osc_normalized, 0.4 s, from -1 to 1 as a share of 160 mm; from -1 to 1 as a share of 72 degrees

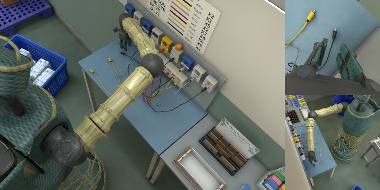R 856 90 962, 0 0 -100, 100 4 0, 35. Base. Camera -40 -596 2272, 43 24 -87, 58 -81 6

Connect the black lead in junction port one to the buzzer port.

[0.021, 0.023, -0.259, 0.003, 0.002, 0.022, 0.37, 0.000, 0.000, 0.000]
